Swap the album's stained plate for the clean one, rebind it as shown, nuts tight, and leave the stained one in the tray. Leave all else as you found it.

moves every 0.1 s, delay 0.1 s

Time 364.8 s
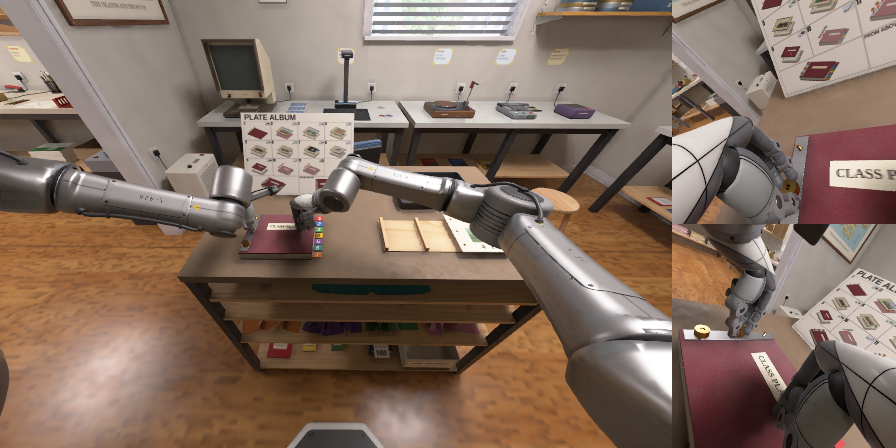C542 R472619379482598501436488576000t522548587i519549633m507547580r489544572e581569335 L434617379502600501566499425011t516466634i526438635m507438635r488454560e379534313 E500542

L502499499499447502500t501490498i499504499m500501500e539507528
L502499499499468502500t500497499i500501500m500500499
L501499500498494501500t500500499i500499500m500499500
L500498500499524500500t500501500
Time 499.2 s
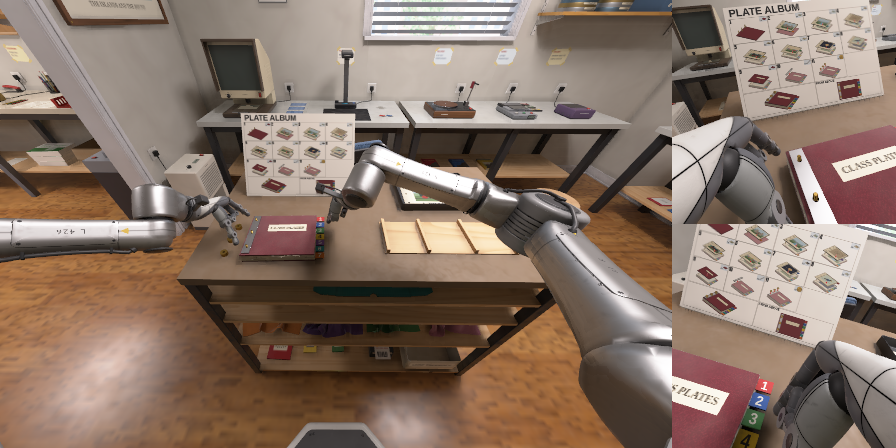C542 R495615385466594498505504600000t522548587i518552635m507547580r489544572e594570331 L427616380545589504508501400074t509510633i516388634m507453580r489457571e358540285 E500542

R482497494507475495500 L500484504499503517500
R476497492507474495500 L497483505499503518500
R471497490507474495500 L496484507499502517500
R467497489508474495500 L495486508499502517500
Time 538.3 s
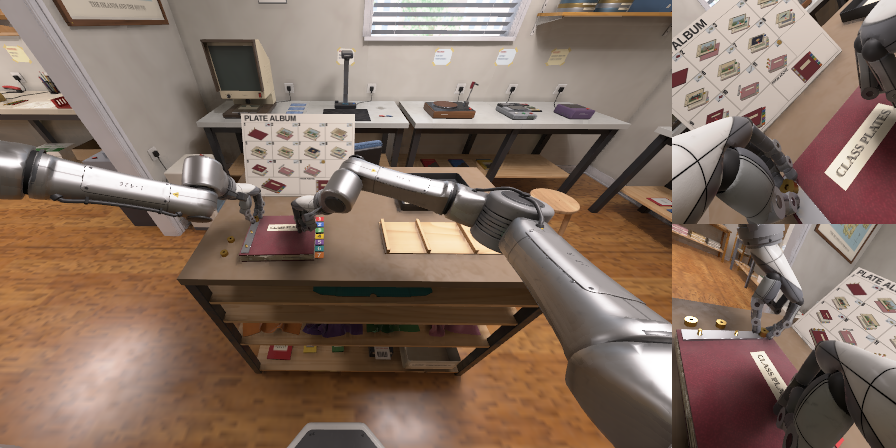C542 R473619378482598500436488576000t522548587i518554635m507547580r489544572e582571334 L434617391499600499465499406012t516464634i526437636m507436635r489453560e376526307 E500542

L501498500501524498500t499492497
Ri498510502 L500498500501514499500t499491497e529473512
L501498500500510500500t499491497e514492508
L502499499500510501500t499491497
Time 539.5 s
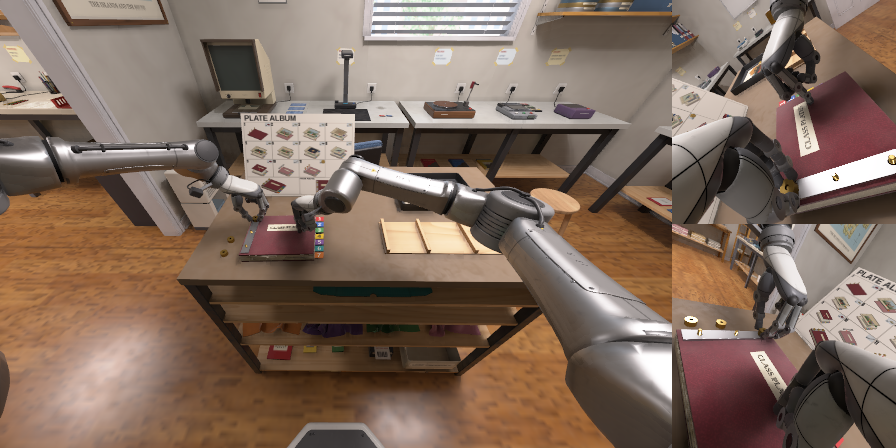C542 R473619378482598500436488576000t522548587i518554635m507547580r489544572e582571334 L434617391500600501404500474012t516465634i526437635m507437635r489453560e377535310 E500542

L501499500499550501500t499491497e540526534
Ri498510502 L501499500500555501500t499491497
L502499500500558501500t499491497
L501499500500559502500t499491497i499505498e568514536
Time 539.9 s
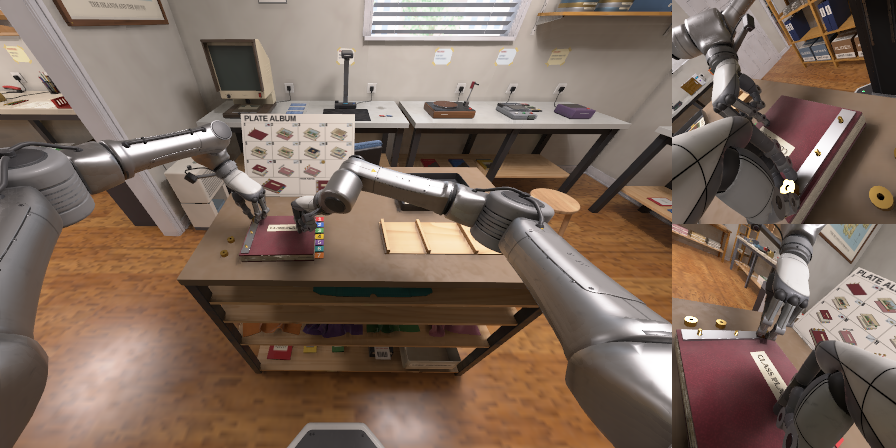C542 R473619378482598500436488576000t522548587i518554635m507547580r489544572e582571334 L434617391501600501410501544012t516465634i526438635m507437635r489453560e389546322 E500542

L501500500500559502500t498490497m500504498
L502499500500548503500t499495499i499503499m500502499
Ri498510502 Lt500499500i500501500m500501500
L501498499500495503500t500501500i500499500m500499500
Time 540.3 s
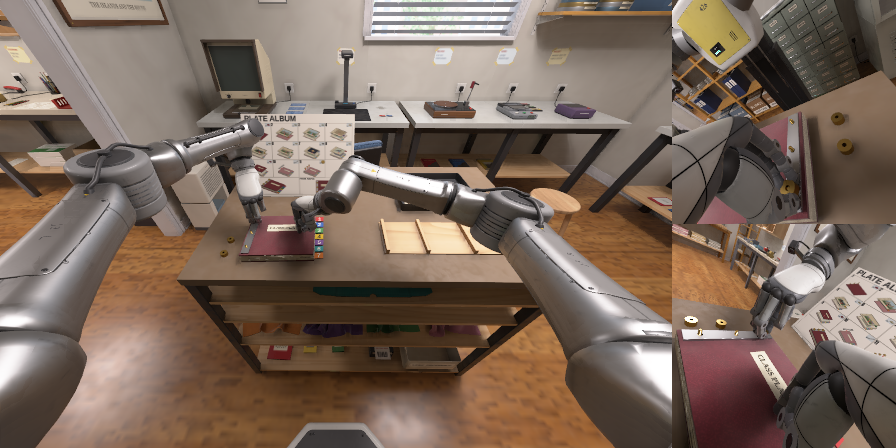C542 R473619378481598500436488576000t522548587i518554635m507547580r489544572e582571334 L434617391502600500462501593012t516466634i526437635m507437635r489453560e410551333 E500542

L500498499500467502500e479496493
L500498500500448501500t500500499i500499500m500498500
L499498500500440500500t500500499i500499500m500498500e445489475
L499497499500440500500t500503499i500495500m500495500
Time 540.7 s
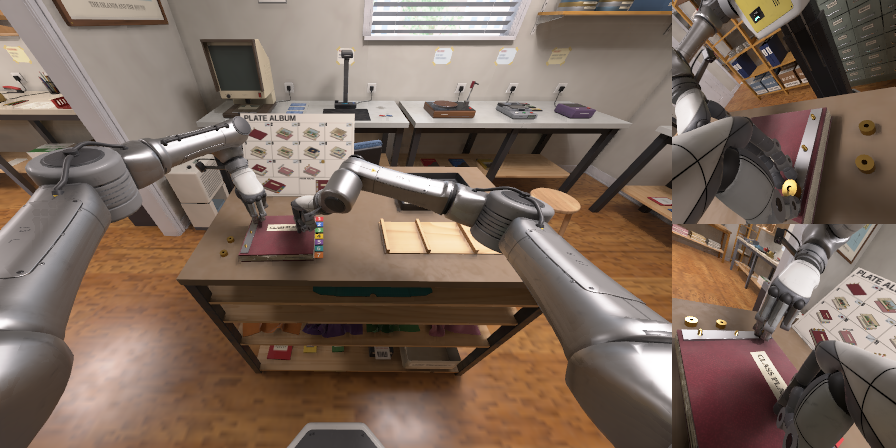C542 R473619378481598500436488576000t522548587i518554635m507547580r489544572e582571334 L434617391500600500422500563017t515469634i526436635m507436635r489453560e402549329 E500542

L499498499501442500500t499507500i500490500m500490500r500502505e449480466
L500499499501447499500t499508501i500490500m500490500r500503507
L500499499501454498500t499504501r500503507e470479473
L500499500501461499500r500501506
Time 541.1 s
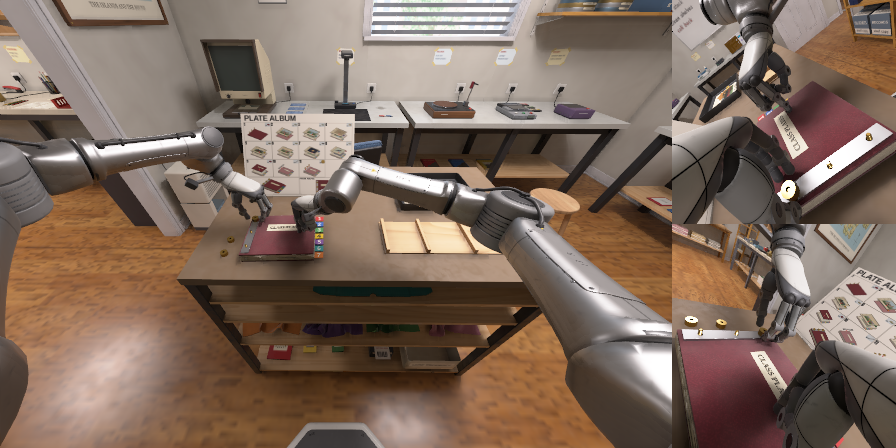C542 R473619378481598500436488576000t522548587i518554635m507547580r489544572e582571334 L434616391499600499401499490033t514475634i526426635m507426635r489456566e382541316 E500542

L500499500501466500500t500499500e491473486
L501499500501470500500t500499500r500500503
L501499500502472500500
L501500500502474500500e511467499
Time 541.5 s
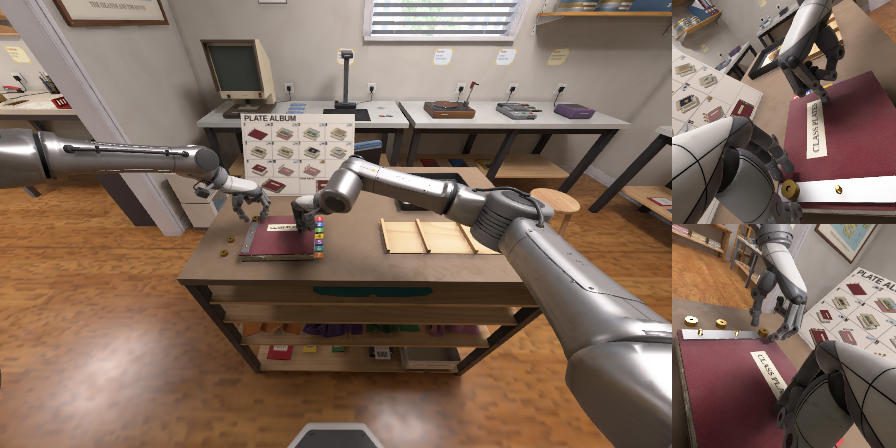C542 R473619378482598500436488576000t522548587i518554635m507547580r489544572e582571334 L434616391500600499416499446034t514475634i526425635m507424635r489456571e377530309 E500542

L501499499501478500500e519463503
L500499500501482500500e521468505
L500499499501484500500e510484502
L502501497500480500500
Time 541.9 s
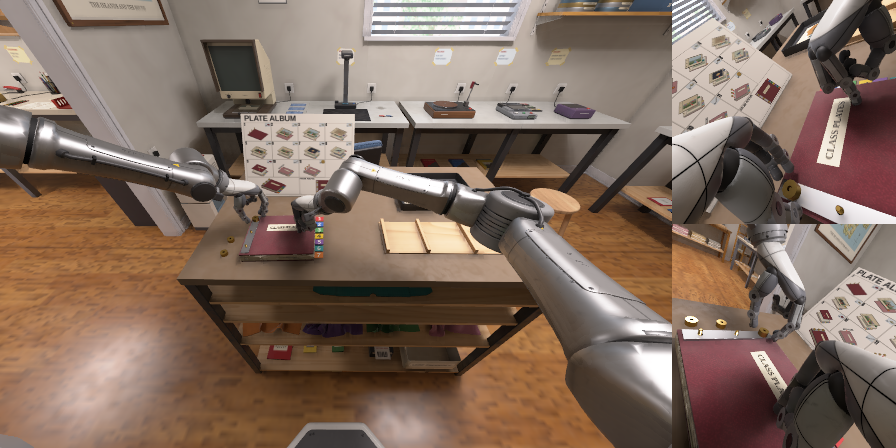C542 R473619378481598500436488576000t522548587i518554635m507547580r489544572e582571334 L434616392500600500436499423034t514475634i526425635m507424635r489456571e382516309 E500542

L501501497500472500500
L498500499501462499500
L499499501502454499500e494525503
L502499501501448500500
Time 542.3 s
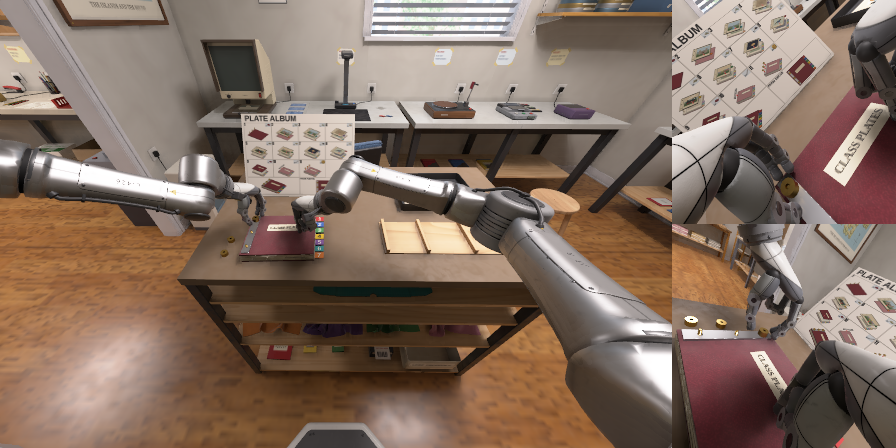C542 R473619378482598500436488576000t522548587i518554635m507547580r489544572e582571334 L434616391500600499476499403034t514475634i526425635m507424635r489456571e375525306 E500542

L503499500500444500500
L502500500500441500500t501497500i500503500m500503500e534505531
L501501499500440501500t501494500i500505500m500505500
L501500499499440502500i500505500m500505500e550503536
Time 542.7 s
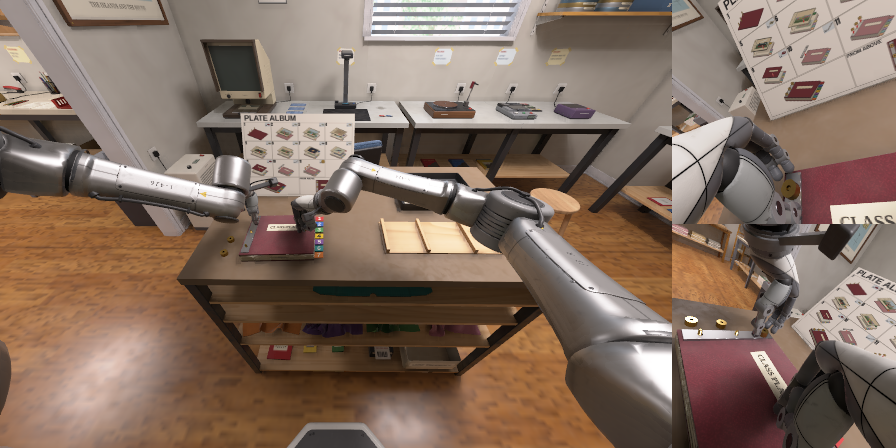C542 R473619378482598500436488576000t522548587i518554635m507547580r489544572e582571334 L434616392502600501553500415031t515473634i526426635m507426635r489456571e382529314 E500542

L501501499498439502500t501495500i500505500m500505500
L502501499498440501500t501496500i500505500m500505500e550510530
L502502498498440501500t501496500i500505500m500505500
L502501498498449501500t501496500i500505500m500505500
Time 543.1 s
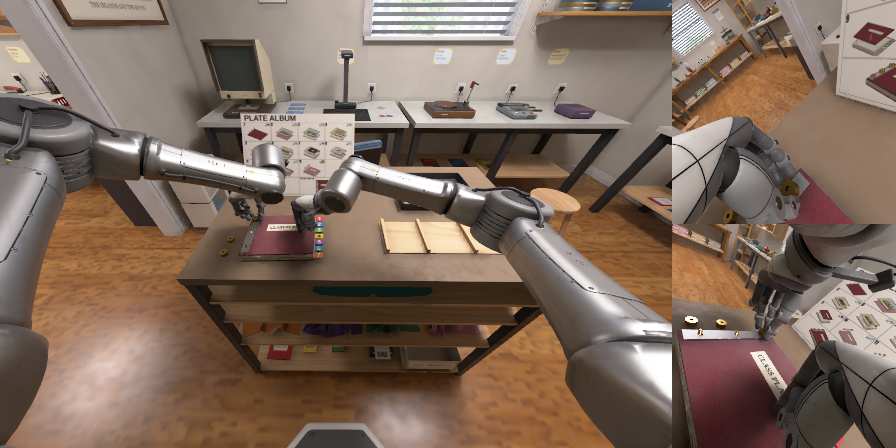C542 R473619378481598500436488576000t522548587i518554635m507547580r489544572e582571334 L434617391502600501599499485019t516467634i526433636m507432635r489456571e399532326 E500542

L502501498498470501500t500501500i500506500m500505500
Ri499509502 Li500506500m500500499
Lt500497499i499502499m500502499
Lt501491498i498503498m500503498r500500499
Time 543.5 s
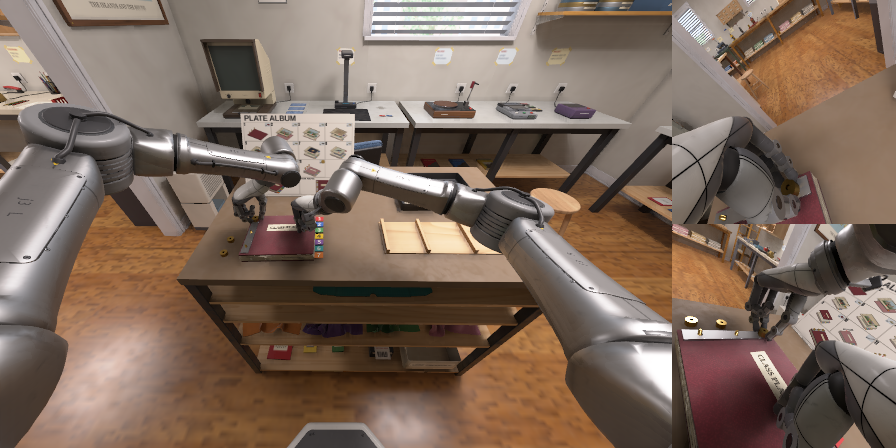C542 R473619378481598500436488576000t522548587i518554635m507547580r489544572e582571334 L434617391500600501597500523015t516468634i527437636m507435635r489456571e409535331 E500542

L501500499500509500500t501487497i498504498m500506498r500500497
L500499499500531500500t501488497i498506498e485492493
L500499499500549500500t501490497i499507498r500500497
L500499499500557500500t500490497r500500497e465488481
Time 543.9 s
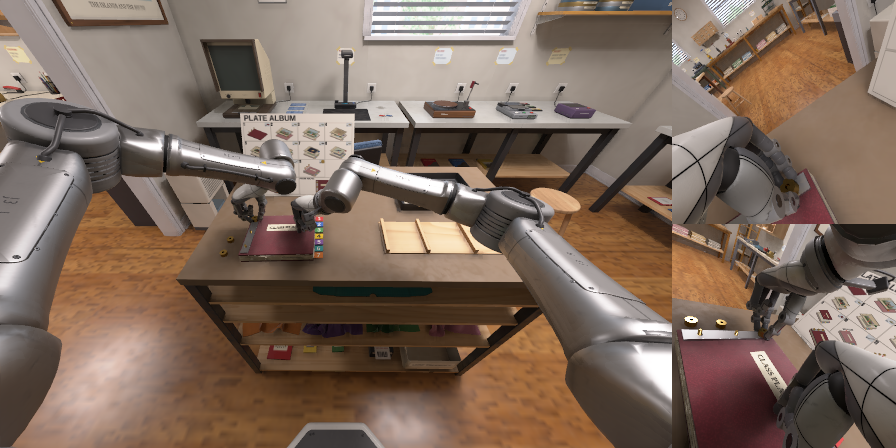C542 R473619378481598500436488576000t522548587i518554635m507547580r489544572e582571334 L434617391500600500600500495012t516464634i526436636m507435635r489456568e406534329 E500542

Ri498509502 L500499499500559500500t500490497r500500497
L500499499500560499500t500490497r500500497
L500499499500560499500t500490497r500499497e457498470
Ri499508501 L500499499500559499500t500490497r500499497
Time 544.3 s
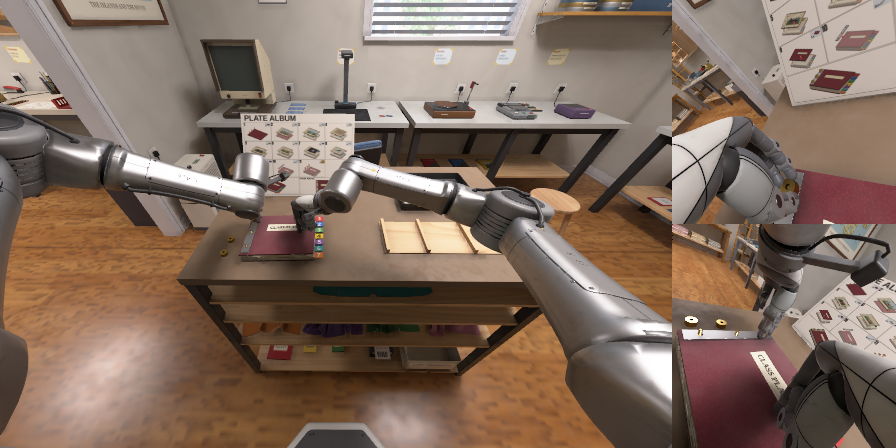C542 R473619378481598500436488576000t522548587i518555635m507547580r489544572e582571334 L434617391499600499563500422012t516464634i526436636m507435635r489456565e390530320 E500542

L501499499501558499500t500490497r500499497e465499470
Ri499507501 L501499499501557498500t500490497
Ri499508502 L501499499500554498500t500490497m500506497r500499498e487490484
L501499499499550498500t500490497
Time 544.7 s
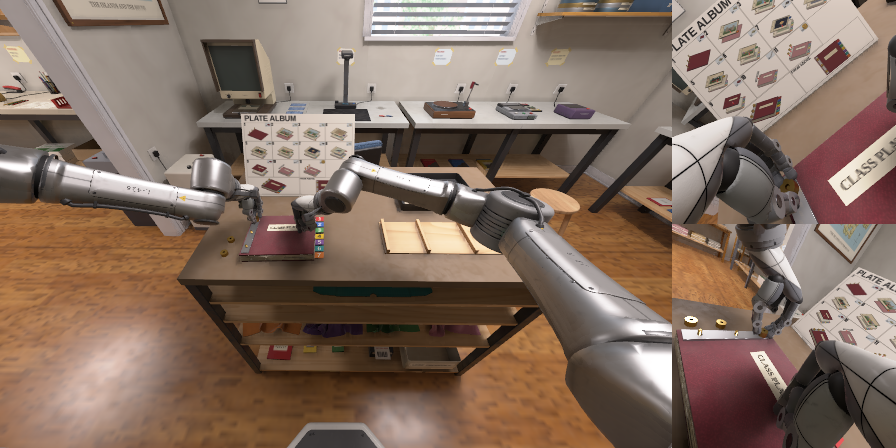C542 R473619378482598500436488576000t522548587i518554635m507547580r489544572e582571334 L434617391499600500496500400012t516464634i526436636m507435635r489455561e376529308 E500542

L502500499500541499500t500490497r500498499e523464508
Ri499508501 L502499500501527499500t500490498e531463513
L501498500501517499500t500490497i499505498e529473513
L501498500500513500500t500490497
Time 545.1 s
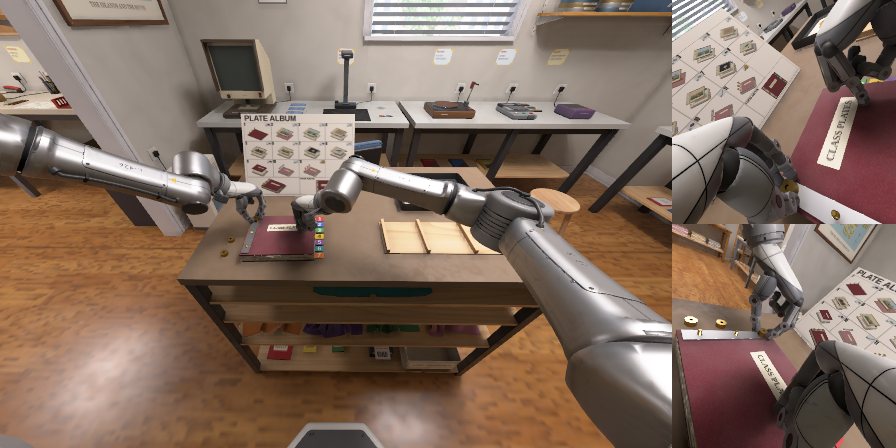C542 R473619378481598500436488576000t522548587i518554635m507547580r489544572e582571334 L434617391500600500439500421012t516465634i526437635m507436635r489453560e382516309 E500542

Ri498508502 L501499499500512500500t500489497
Ri498509502 L501499499500513500500t500489497
Ri499508502 L501498499500519500500t500489497
Ri499507501 L501498499500525500500t499489497
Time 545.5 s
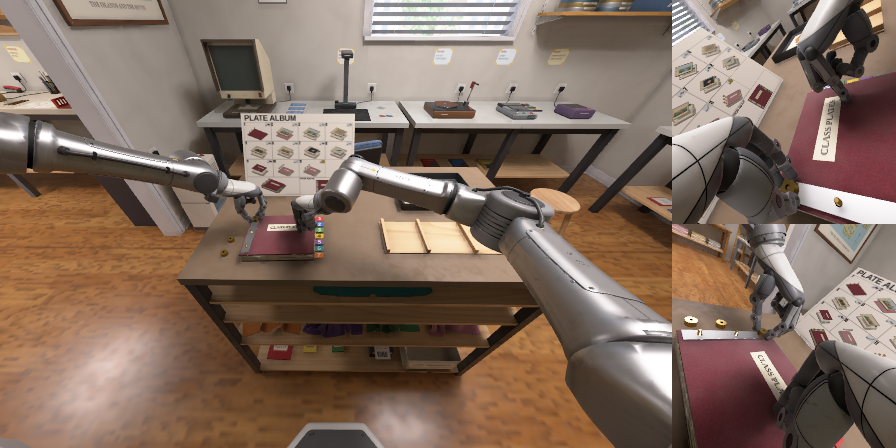C542 R473619378482598500436488576000t522548587i518554635m507547580r489544572e582571334 L434617391500600501425500434012t516465634i526437635m507436635r489453560e380520309 E500542

L501498499499529500500t499489497
L501498499499531500500t499489497e505532513
Ri499508502 L502498499500535500500t499489497
L502498500500540499500t499490497
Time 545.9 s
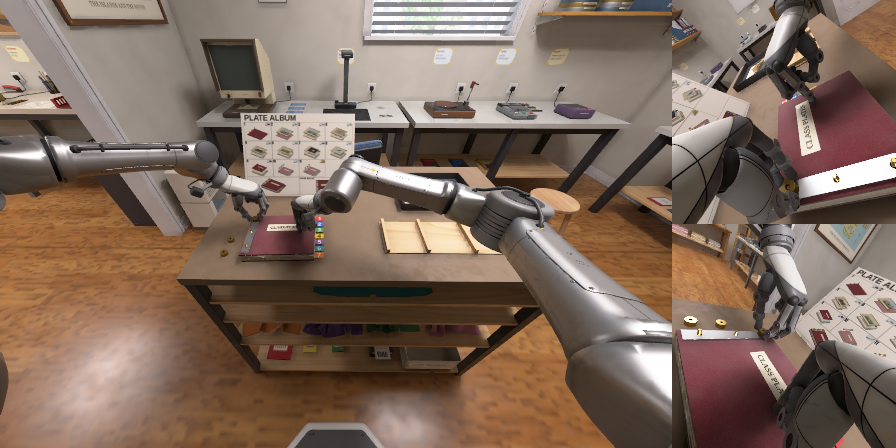C542 R473618378481598500436488576000t522548587i518553635m507547580r489544572e582571334 L434617391500600500405500470012t516465634i526437635m507436635r489453560e377534310 E500542

Ri498509502 L502499500500547500500t499489497
L502499499500553500500t499489497i499504499
L502499499500557501500t499489497e558519538
L502499500500559502500t499489497e568511538
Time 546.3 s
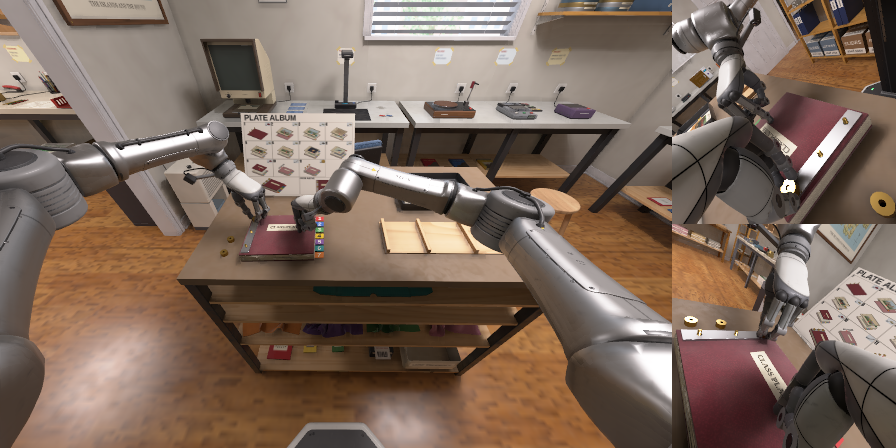C542 R473618378482598500436488576000t522548587i518554635m507547580r489544572e582570334 L434617391501600501408501538012t516465634i526437635m507436635r489453560e387546320 E500542

L502499500500559502500t499488497
L501499499499553502500t499492498i499503499m500504499e562507526
L501499499499532503500t500498500i500501500m500501500
L501499499500505503500t500501500i500499500m500499500
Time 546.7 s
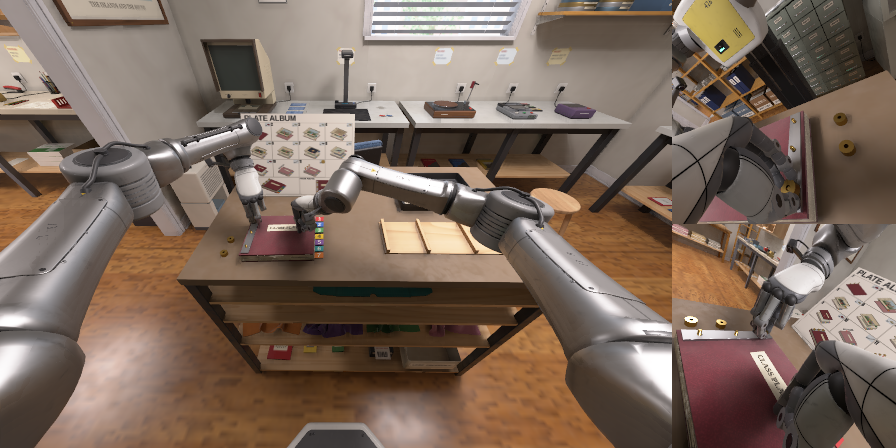C542 R473619378481598500436488576000t522548587i518554635m507547580r489544572e582571334 L434617391503600500455501589013t516465635i526437635m507436635r489453560e410550332 E500542

L500498499500474502500
Re497505500 L500498499500452501500i500499500m500498500e461494485
L499498500500441501500t500500499i500499500m500498500
L499498499500439500500t500502500i500496500m500496500e443484470
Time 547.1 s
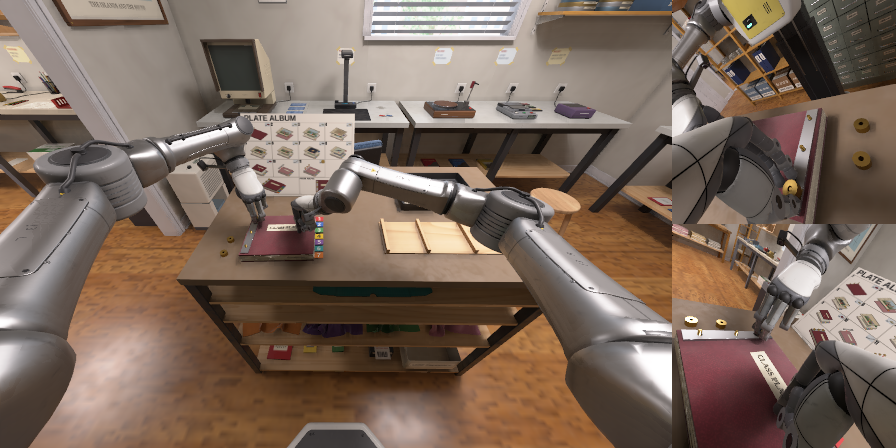C542 R473619378481598500436488576000t522548587i518554635m507547580r489544572e582571334 L435616391500600500427500568017t515468635i526435636m507434635r489453560e404549330 E500542

L499498499501441499500t499506499i500492500m500493500r500502504
L500498499501445499500t499509499i500490500m500491500r500501505
Ri498509502 L500499499501452499500t499505499r500501506e467479471
L500499500501459499500t500502500r500501506
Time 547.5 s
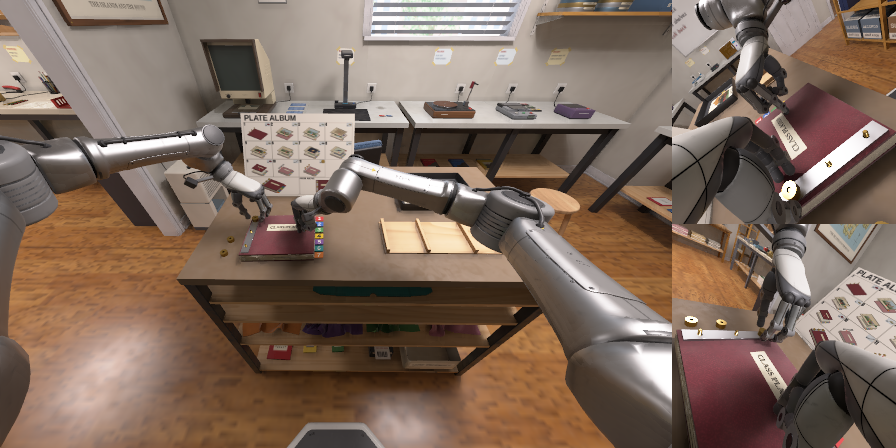C542 R473618378482598500436488576000t522548587i518554635m507547580r489544572e582571334 L435616391499600499400499494032t514475634i526427636m507426635r489454564e383541317 E500542

L500499500501465499500r500501505
L500500500501469500500r500502504e497472490
L500500500501471500500t500499500
Ri499508501 L501499500501474500500r500501502
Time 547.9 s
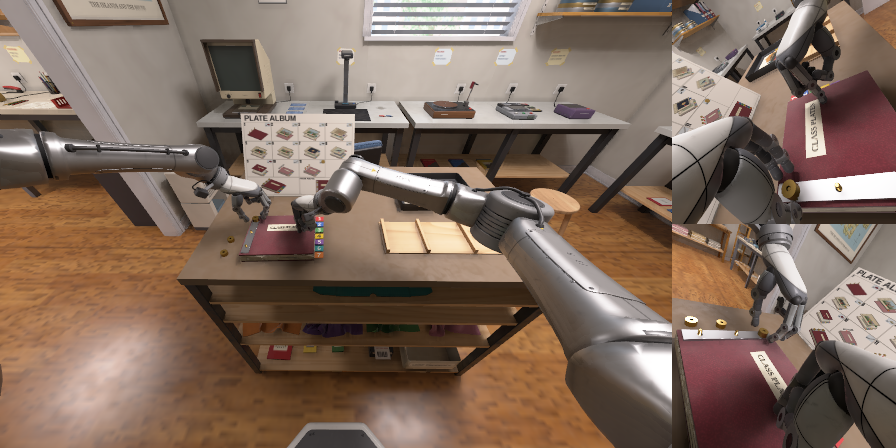C542 R473619378482598500436488576000t522548587i518554635m507547580r489544572e582571334 L434616391500600499414499448034t514475634i526425636m507424635r489456570e377531310 E500542

L501499499501479500500r500500501
L501499499501484500500
L500499501502486500500e526468507
L501500498501487500500
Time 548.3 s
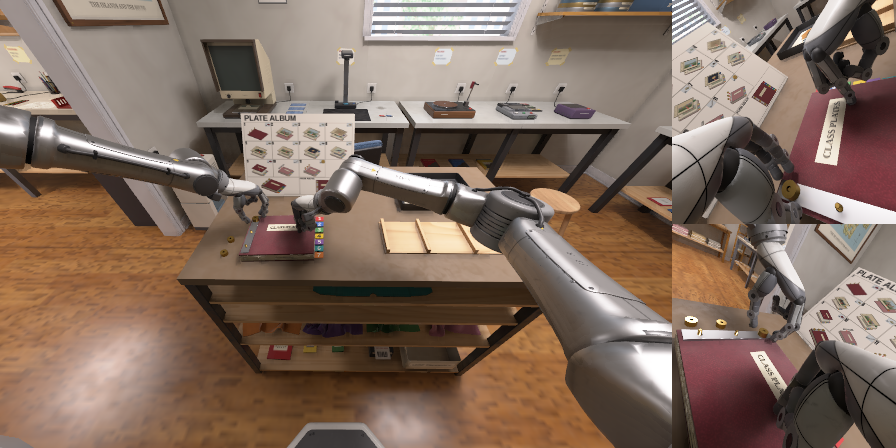C542 R473619378482598500436488576000t522548587i518554635m507547580r489544572e582571334 L434616391500600500433500426034t514474634i526425636m507424635r489457571e382517309 E500542

L503501496499485500500
L500502497499476500500
Ri498508502 L498500500501466500500
L499498500502456500500
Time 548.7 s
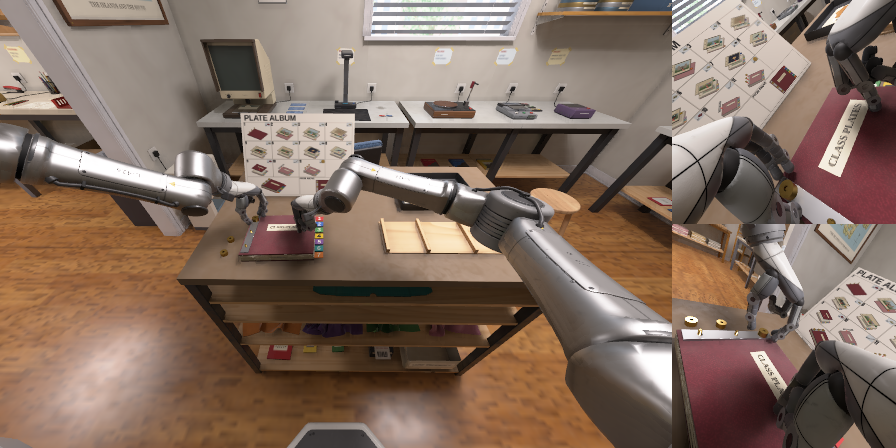C542 R473618378482598500436488576000t522548587i518554635m507547580r489544572e582571334 L434616391499600499456498410034t514474634i526425636m507424635r489457571e379519307 E500542

L501498500501449499500e504519511
Ri499507501 L502499501501445500500
L502500501500442500500t500499500i499502500m500501500e532504530
Ri499505501 L502501500500440501500t501496500i499506500m500504500
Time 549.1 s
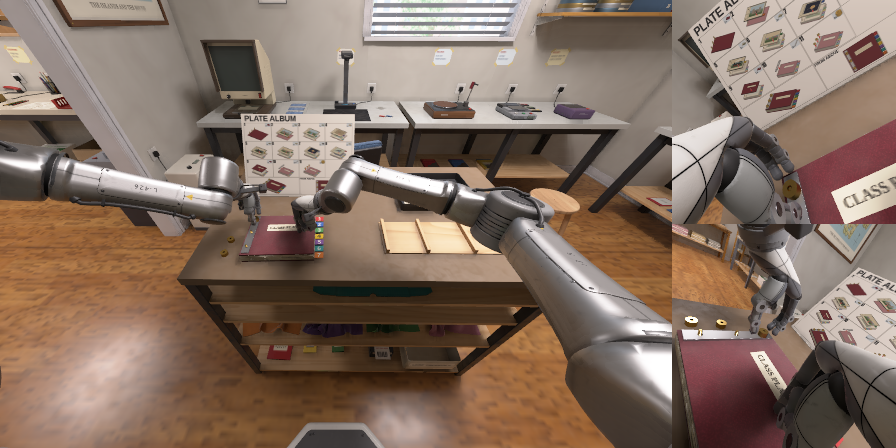C542 R473619378482598500436488576000t522548587i518555635m507547580r489544572e582571334 L434616391501600500528500404034t514474634i526425636m507424635r489457571e378529310 E500542

Ri499506501 L501500499499440501500i500506500e549502536
Ri499507501 L502501499499440502500t501496500i500506500m500504500
L502501499498440502500t501497500i500506499m500504500
L502501498498440501500t500497500i500506499m500504500e549511527
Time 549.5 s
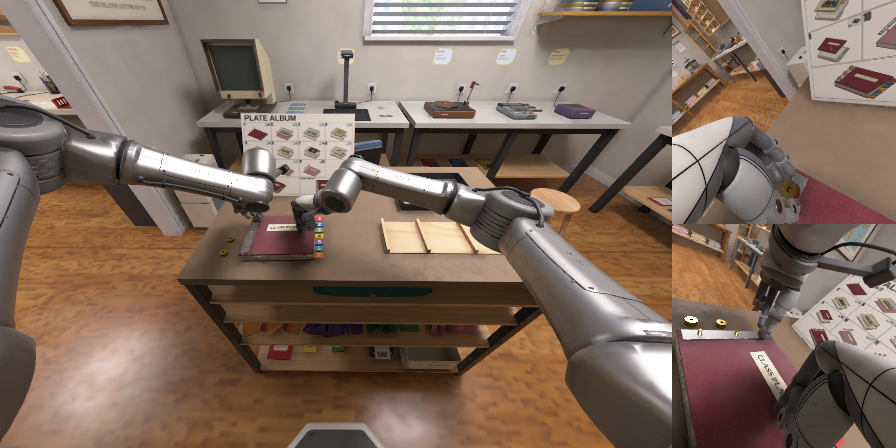C542 R473619378481598500436488576000t522548587i518554635m507547580r489544572e582571334 L434616391501600502591499459024t515470634i526431636m507429635r489457571e394530323 E500542

L502501498498443501500t500497500i500505500m500504500
L502500498498463501500t501497500i500503500m500504500
Lt501496500m500504500
Lt501496500i500499500m500504500
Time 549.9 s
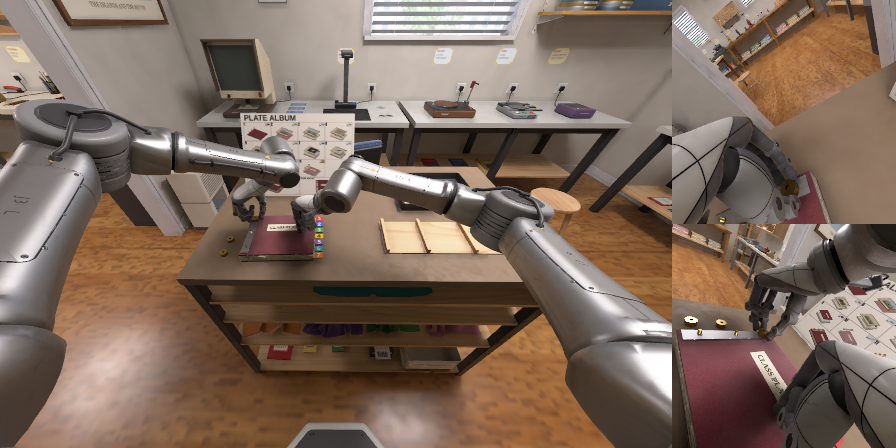C542 R473619378481598500436488576000t522548587i518553635m507547580r489544572e582571334 L434617391500600501598499522016t516467634i526436636m507434635r489457571e408534330 E500542

Lt500501500i500501500m499500500
L501500499500504500500t500496499i499503499m500501499r500500499
Ri499508501 L501500499500523500500t500493498i499506498m500503498r500500497
L500499500500544500500t500494499i499504499m500503499
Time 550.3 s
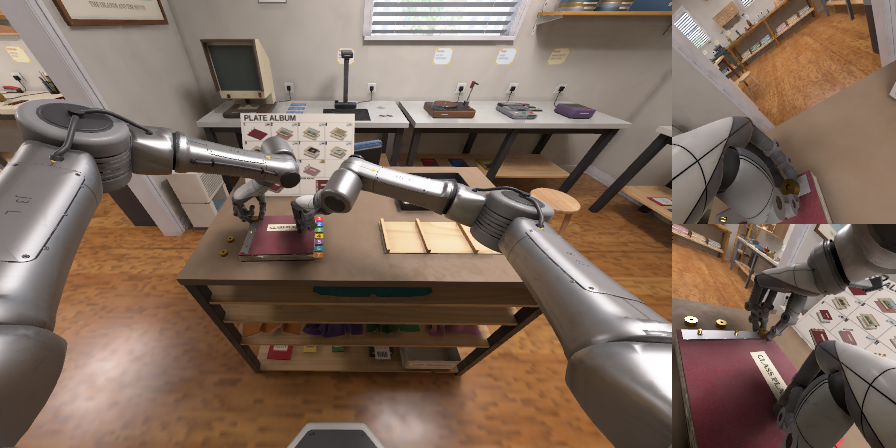C542 R473619378481598500436488576000t522548587i518554635m507547580r489544572e582571334 L434617391500600500599500517015t516466634i526435636m507434635r489456571e409534331 E500542

L500499499500555500500i499506498r500500497e466488482
L500499499501558500500t500494498m500502499r500500497
L500499499501559499500t500492498m500503499r500500497
L500499499500559499500t500491498i499506499r500500497e457497471
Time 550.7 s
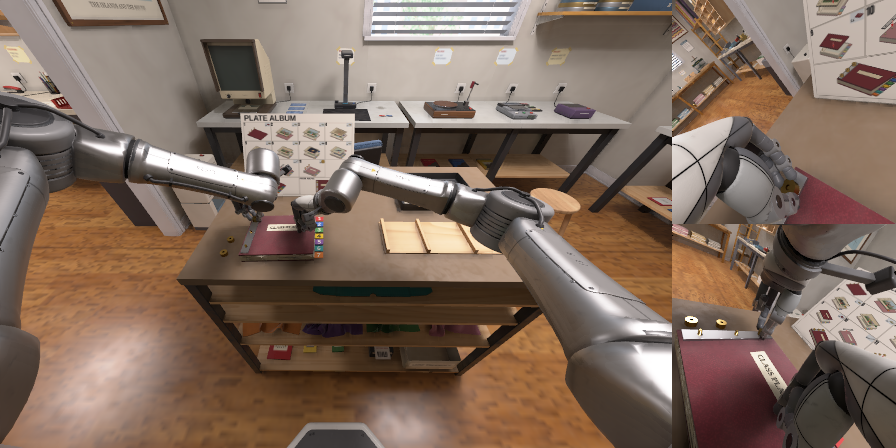C542 R473619378481598500436488576000t522548587i518554635m507547580r489544572e582571334 L434617391499600500582500443013t516465634i526436635m507436635r489456567e396530324 E500542

L500499499500559499500t500491497i499506498m500504498r500499497
L501499499501558499500t500491497m500504499r500499497e464499470
Ri499508502 L501499499501557499500t500491497r500499497
L501499499500555498500t500491497r500499497
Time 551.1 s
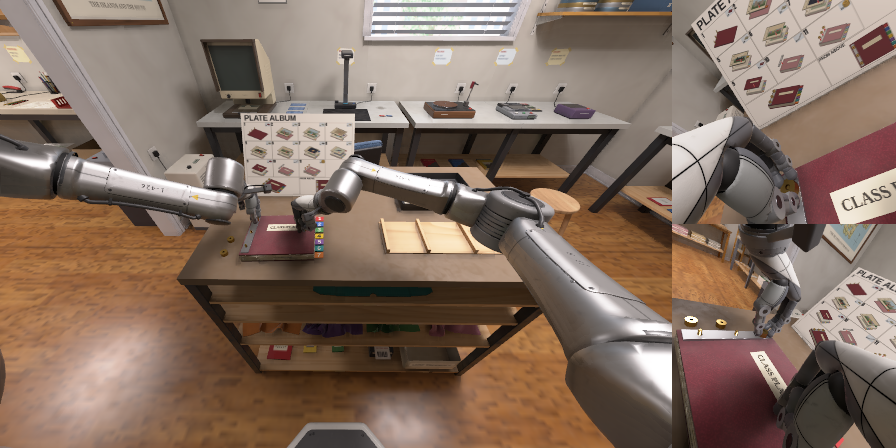C542 R473619378482598500436488576000t522548587i518554635m507547580r489544572e582571334 L434617391499600500514500401012t516464634i526436635m507436635r489456563e380529312 E500542

Ri498509502 L501499499500551498500t500491497e496482490
L502499499500545498500t500492498m500504498r500499499
L502499500500533499500t500492498r500499499
Ri498510502 L501498500501521499500t500492498e532468514
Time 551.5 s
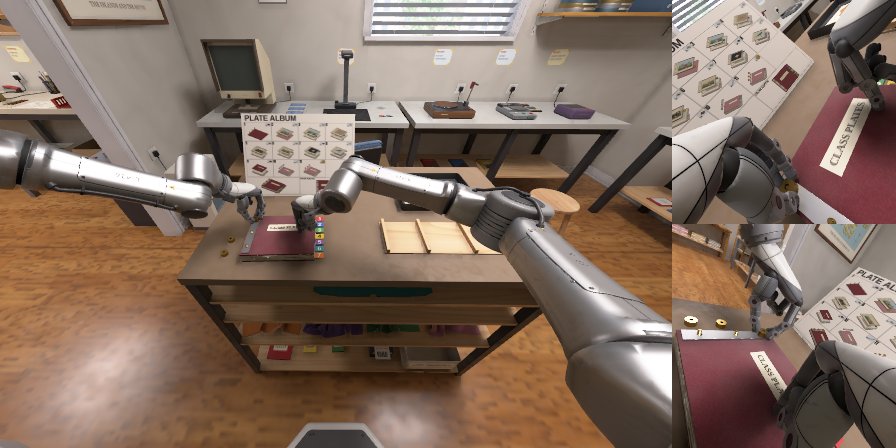C542 R473619378482598500436488576000t522548587i518554635m507547580r489544572e582571334 L434617391500600499448499415012t516464634i526437635m506436635r489454561e378522307 E500542

L500498501501515500500t500491498
L501499500500514500500t500491498e502507505
L503499499500517500500t500491497
L502499499499522500500t500490497
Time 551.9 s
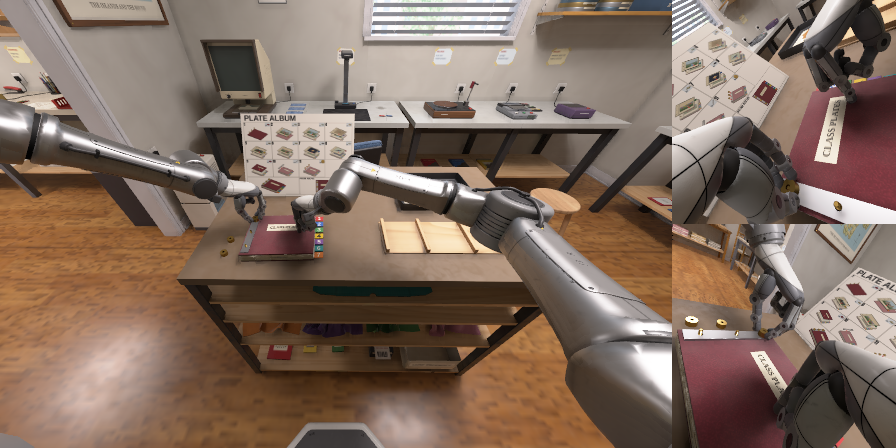C542 R473619378481598500436488576000t522548587i518555635m507547580r489544572e582571334 L434617391500600501429500429012t516465634i526437635m506436634r489454560e384514310 E500542

L500498499499527500500t500490497m500503499
L500498500500529500500t500490497i499504499
L500498501500531500500t499490497
L501499501499535500500t499490497e514531519
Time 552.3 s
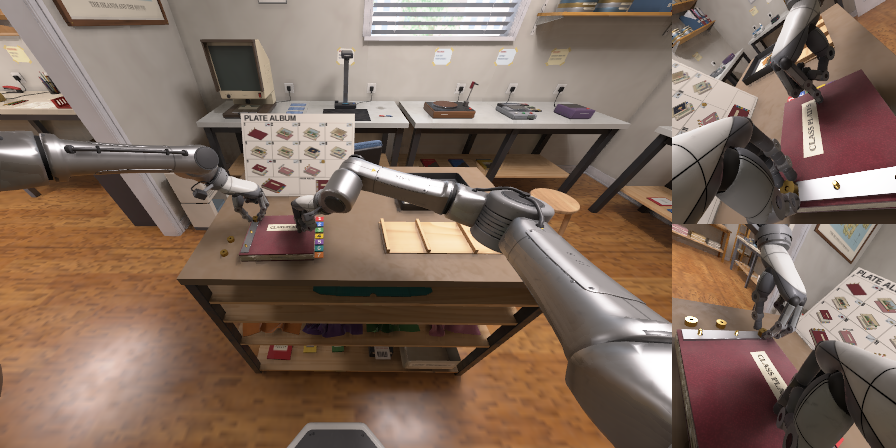C542 R473619378482598500436488576000t522548587i518554635m507547580r489544572e582571334 L434617391499600501408500460013t516465634i526437635m506436635r489454560e376531309 E500542

L501499500499541500500t499490497i499506498
L502500500499548500500t499491497e537526533
L501500500499553500500t499491497
L502500500499557500500t499491498
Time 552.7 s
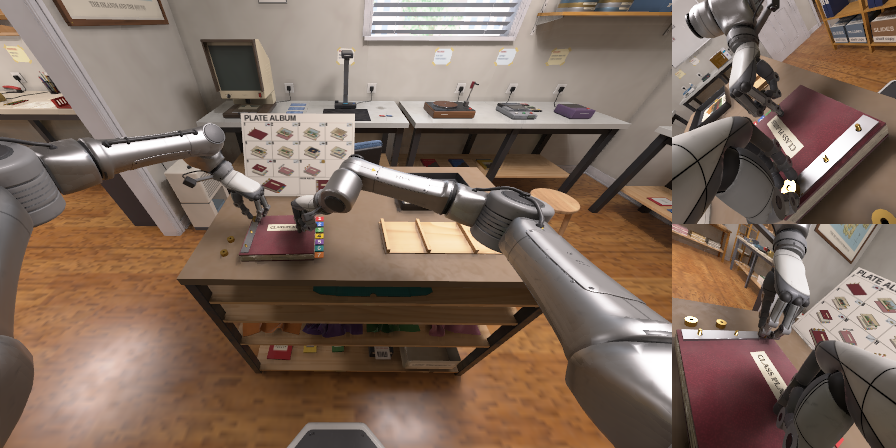C542 R473619378482598500436488576000t522548587i518554635m507547580r489544572e582571334 L434616391500600501402500521011t516464633i526437635m506437634r489454560e384542318 E500542

L502501499499546501500t499492498e552516529
L502502498498523501500t498497499i499505498m501500500r500500501
Lt498497499i499505499r500500502
L500502499499501501500t498496499i499503499m500499500r500501503
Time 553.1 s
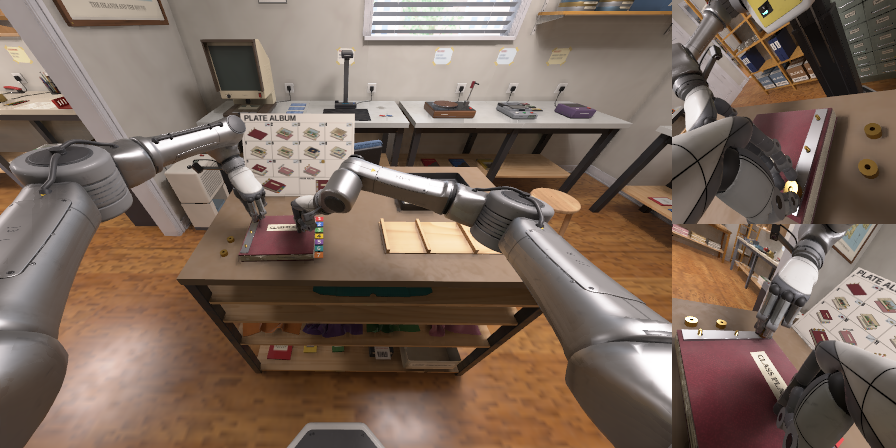C542 R473619378481598500436488576000t522548587i518554635m507547580r489544572e582571334 L434616391501600501425500566010t516464633i526437635m507438634r489454560e399548328 E500542

L500502499t498495499
Lt498495499r500501502
L501503499499501501500t498495499r500501502
L501503499499504501500t498495499r500501502
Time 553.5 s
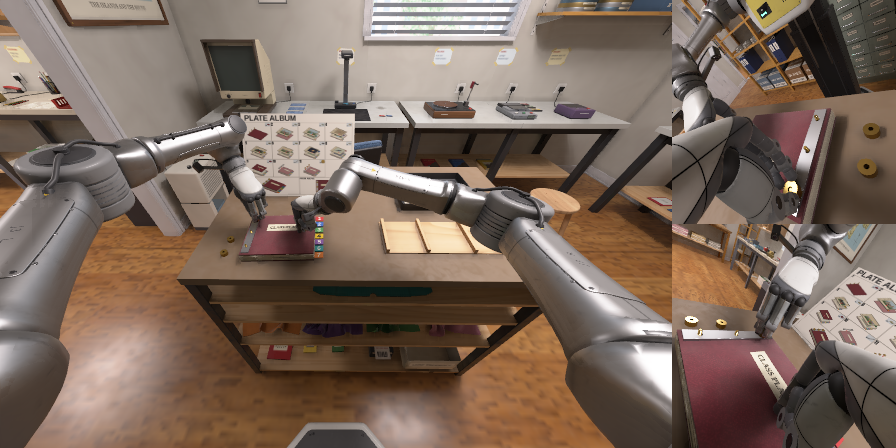C542 R473619378481598500436488576000t522548587i518554635m507547580r489544572e582571334 L434616391501600501426500567011t516464634i525437635m506438634r489455563e400548329 E500542

L501504500500511501500t498495499r500500502
L501504500500520500500t498495499r500500502
L501503499500527500500t497496499
L501503499500530501500t497495498e534504512
